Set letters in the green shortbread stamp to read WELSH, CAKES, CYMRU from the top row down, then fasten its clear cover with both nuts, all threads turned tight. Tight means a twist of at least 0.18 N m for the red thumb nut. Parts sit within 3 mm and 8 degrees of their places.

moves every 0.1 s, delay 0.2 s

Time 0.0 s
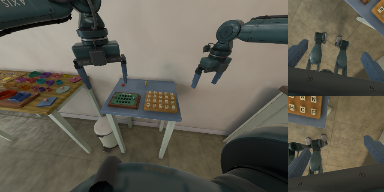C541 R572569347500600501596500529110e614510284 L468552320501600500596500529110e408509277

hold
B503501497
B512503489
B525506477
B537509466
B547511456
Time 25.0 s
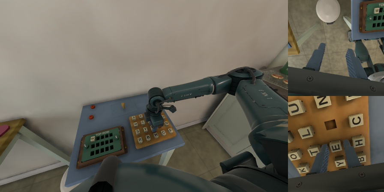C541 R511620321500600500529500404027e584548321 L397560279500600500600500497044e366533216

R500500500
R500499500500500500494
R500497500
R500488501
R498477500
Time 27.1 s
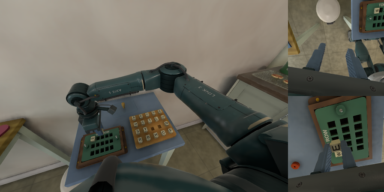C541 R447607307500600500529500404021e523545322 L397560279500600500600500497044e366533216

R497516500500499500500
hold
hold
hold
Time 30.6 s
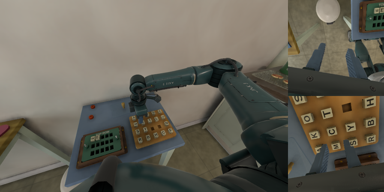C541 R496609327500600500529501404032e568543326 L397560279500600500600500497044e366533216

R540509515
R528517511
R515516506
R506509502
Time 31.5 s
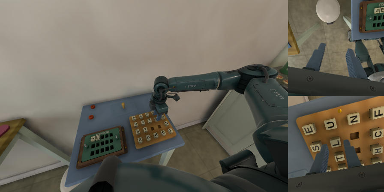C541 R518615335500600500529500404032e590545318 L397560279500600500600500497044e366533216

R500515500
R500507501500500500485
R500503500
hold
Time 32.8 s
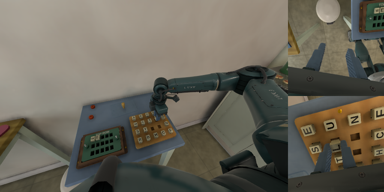C541 R518616335500600500529500404021e589546318 L397560279500600500600500497044e366533216

R454491483
R448499481
R448500480
R448500480
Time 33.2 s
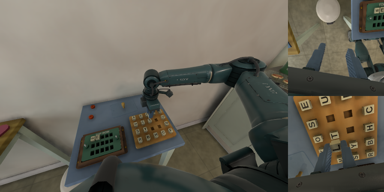C541 R504606330500600500529500404021e578541323 L397560279500600500600500497044e366533216

R448500480
R448500480
R448500480e448500498
R448500480e448499494
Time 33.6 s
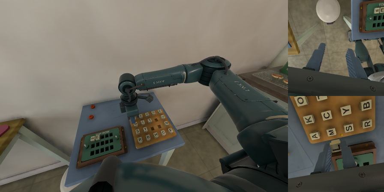C541 R482606321500600500529500404021e556542328 L397560279500600500600500497044e366533216

R449501481
R451503482
R456507484
R471516489
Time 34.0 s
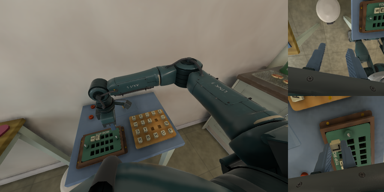C541 R460606313500600500529500404021e533543325 L397560279500600500600500497044e366533216

R486522494
R496516499
hold
hold
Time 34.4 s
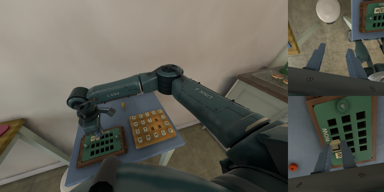C541 R447612308500600500529500404021e520547321 L397560279500600500600500497044e366533216

hold
R501504501
R501508501
R500511501
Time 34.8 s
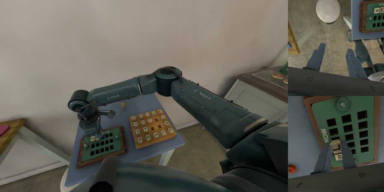C541 R447614308500600500529500404021e520548320 L397560279500600500600500497044e366533216

R500512500
R500511499
R500509500
hold
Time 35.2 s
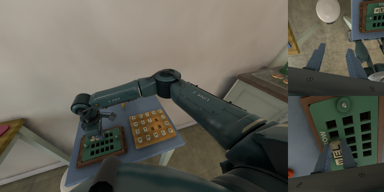C541 R447618308500600500529500404021e520550320 L397560279500600500600500497044e366533216

R500502500
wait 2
R500502500500500500510
R500502500500500500503
R500495500
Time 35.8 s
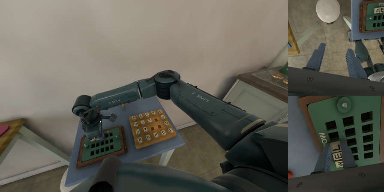C541 R447620308500600500529500404021e520551320 L397560279500600500600500497044e366533216

R500482500
R507474501
R520473503
R535480506500500500508
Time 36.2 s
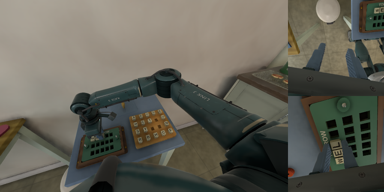C541 R447615308500600500529500404024e520549320 L397560279500600500600500497044e366533216

R547491508
R554499508
R556502508
R554503508
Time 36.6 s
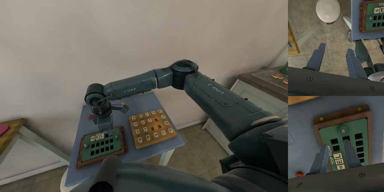C541 R463609311499600500529500404032e533544325 L397560279500600500600500497044e366533216

R551506508
R543510506
R530517504
R516516502
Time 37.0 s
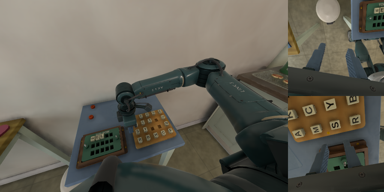C541 R485610314499600500529500404032e556544328 L397560279500600500600500497044e366533216

R506509501500499499500
R501502500
hold
hold
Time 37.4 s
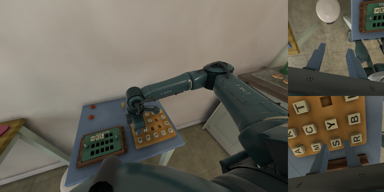C541 R491615315500600500530500405032e564546327 L397560279500600500600500497044e366533216

R500508500
R500516500
R500515500
R500508500500501500485
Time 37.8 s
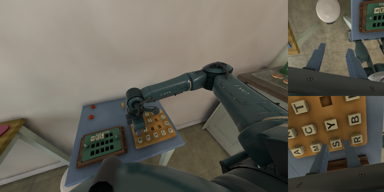C541 R491617315500600500530500405032e564547327 L397560279500600500600500497044e366533216

R500504500
hold
hold
R500500500
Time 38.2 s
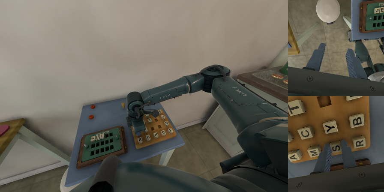C541 R491621315500600500529500404022e563549327 L397560279500600500600500497044e366533216

R500499500500500500494
R500497500
R500487500e500491500
R498476500e500484501 Le500500500
R490468499
R479467497
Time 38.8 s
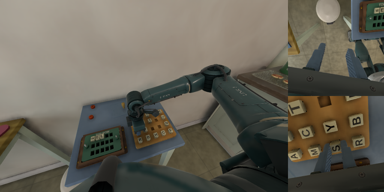C541 R491619315500600500529500404021e563548327 L397561279500600500600500497044e366533216

R464477496
R452491494
R446499493
R445501493
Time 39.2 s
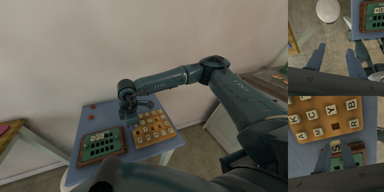C541 R483606314500600500529500404021e556541328 L397560279500600500600500497044e366533216

R448504493
R454508494
R469516496
R485522498
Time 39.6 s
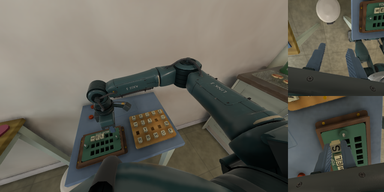C541 R460607311501600500529499404021e533543325 L397560279500600500600500497044e366533216

R496517500
hold
hold
hold
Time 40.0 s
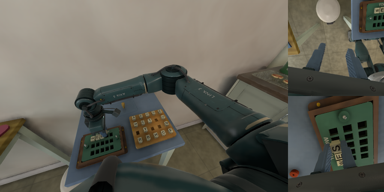C541 R452613309501600500529500404021e525547322 L397560279500600500600500497044e366533216

R501504501
R501508501
R500511501
R500512500500499500500
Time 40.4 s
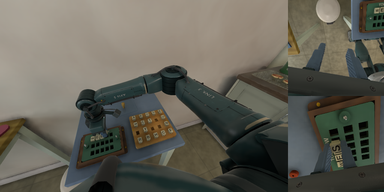C541 R452615310500600500529500404021e525548322 L397560279500600500600500497044e366533216

R500511500
R500509500
R500505500
hold
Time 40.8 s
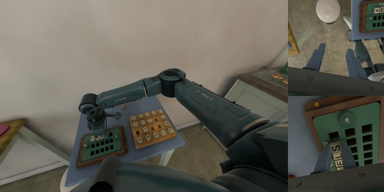C541 R452619310500600500530500405021e524550322 L397560279500600500600500497044e366533216

hold
R500501500500500500510
R500501500500500500503
R500495500
R500484500
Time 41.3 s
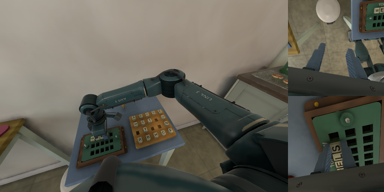C541 R452620310500600500530500405024e524551322 L397560279500600500600500497044e366533216

R506475500
R516473500
R530479501500500500508
R542490501
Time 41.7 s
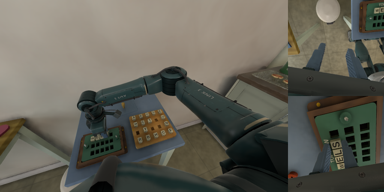C541 R453614310500600500530500405024e526548323 L397560279500600500600500497044e366533216

R550499500
R553501500e549495507
R553501500e550494503
R552501500e552494500
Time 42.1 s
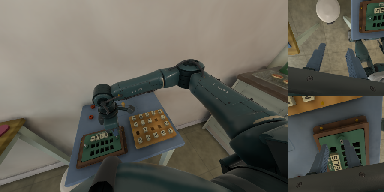C541 R469609310500600500530500405032e541544327 L397560279500600500600500497044e366533216

R553502500
R552501501
R550502501
R548505500
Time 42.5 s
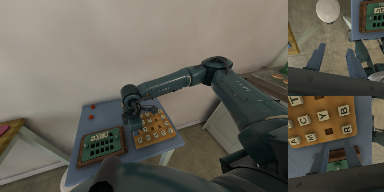C541 R491609310499600500530500405032e563542327 L397560279500600500600500497044e366533216

R539510500
R526516500
R514515500
hold
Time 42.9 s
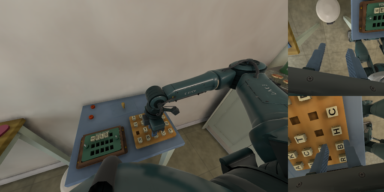C541 R511612310500600500530500405032e584543321 L397560279500600500600500497044e366533216

hold
hold
hold
R500508500
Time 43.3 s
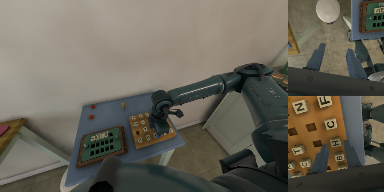C541 R514615310500600500530500405032e587545320 L397560279500600500600500497044e366533216

R500516500500501500500
R500514500
R500507500500500500485
R500503500
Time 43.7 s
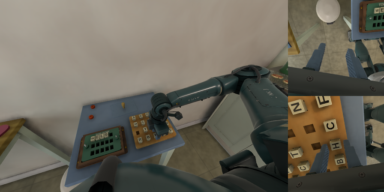C541 R514619310500600500529500404032e587546320 L397560279500600500600500497044e366533216

R500502500
hold
R500500500
R500500500500500500494
R500498500
R500488501
R499478501
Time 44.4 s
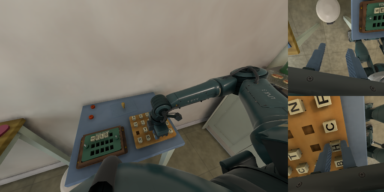C541 R514620310500600500530500404021e586547320 L397560279500600500600500497044e366533216

R492470500e495482503 Le500500500
R483467500
R468477501
R455491501
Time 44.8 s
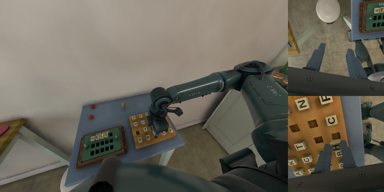C541 R512611310500600500530500404021e586543320 L397560279500600500600500497044e366533216

R449499501
R448500501
R448500501e447498506
R448500501e450500503
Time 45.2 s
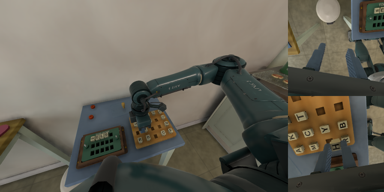C541 R494606310501600500530499404021e569540326 L397560279500600500600500497044e366533216

R448500501e450502499
R449501501
R453505501
R458509501
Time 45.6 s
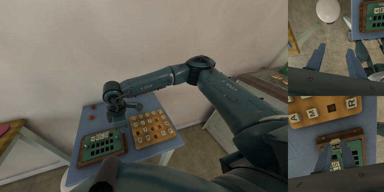C541 R472607311501600500529500404021e546541327 L397561279500600500600500497044e366533216

R473516501
R488521501
R497515501
hold
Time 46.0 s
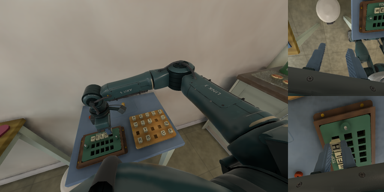C541 R457612311501600500529500404021e530544324 L397561279500600500600500497044e366533216

hold
hold
R500502500
R500505500
R500509500
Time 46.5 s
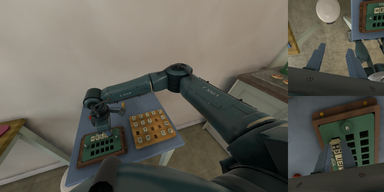C541 R457614311500600500530500404021e529546324 L397561279500600500600500497044e366533216

R500511500
R500511500
R501509500
R501506500
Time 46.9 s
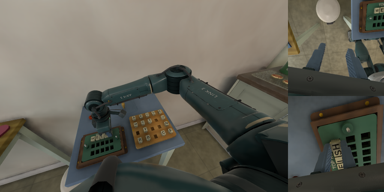C541 R457617311500600500530500404021e529548324 L397561279500600500600500497044e366533216

hold
hold
R500503500500500500510
R500503500500500500503
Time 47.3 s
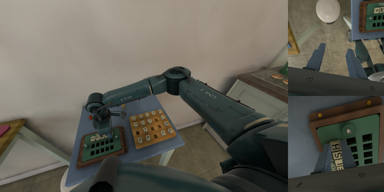C541 R457619311500600500530500404021e529549324 L397561279500600500600500497044e366533216

R500501500
R500489500
R503477501
R513474506
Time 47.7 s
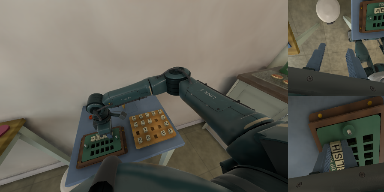C541 R457619311500600500530500404024e529549324 L397561279500600500600500497044e366533216

R526477512499500500508
R539487517
R547496520
R550502521
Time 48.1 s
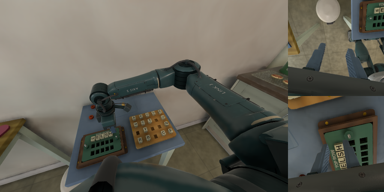C541 R464609315500600500530500404032e536544326 L397561279500600500600500497044e366533216

R550502522
R549504521
R544507518
R533513513
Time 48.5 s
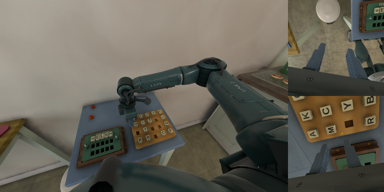C541 R485610324499600500530500404032e557543328 L397561279500600500600500497044e366533216

R520517508
R509513504
hold
hold
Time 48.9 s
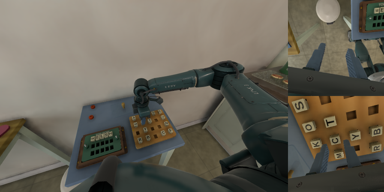C541 R497615328500600499530500404032e571545326 L397561279500600500600500497044e366533216

R500500500
R500501500
R500508500e498499501
R500515500e498503501 Le500501501
R500513500
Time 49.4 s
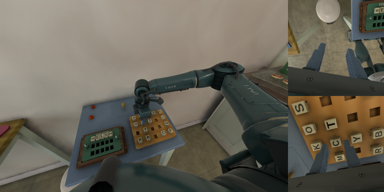C541 R498616329500600500530500404032e571546325 L397560279500600500600500497044e366533216

R500507500500500500485
R500505500
hold
hold
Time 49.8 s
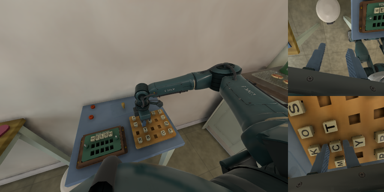C541 R498621329500600500530500404025e570547326 L397560279500600500600500497044e366533216

R501500500
R500499500500500500494
R500497500
R500487500
R499475499
R490468495
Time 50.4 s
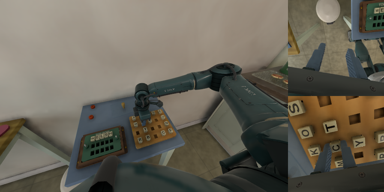C541 R498620329500600500530500404021e570547326 L397560279500600500600500497044e366533216

R478467489
R464479481
R455492476
R450500473
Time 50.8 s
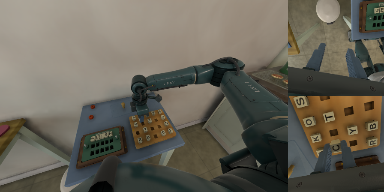C541 R493608326500600500530500404021e567541326 L397560279500600500600500497044e366533216

R449500473
R450500473
R450500473
R450500473
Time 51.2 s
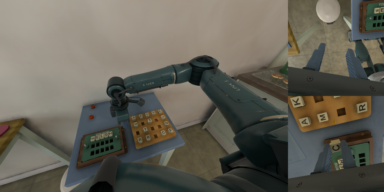C541 R473606316501600499530499404021e547542327 L397560279500600500600500497044e366533216

R450500473
R452503474501500501500
R458507477
R472516485
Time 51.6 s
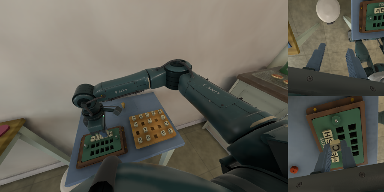C541 R452606304501600499530499404021e524543322 L397560279500600500600500497044e366533216

R486522493
R496516499
R499506500
hold
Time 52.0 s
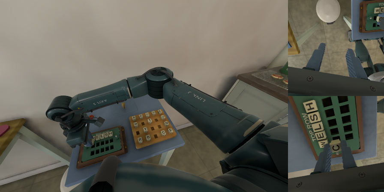C541 R439612297500600500530500404021e511547316 L397560279500600500600500497044e366533216

hold
R501503500
R500507500
R500510500
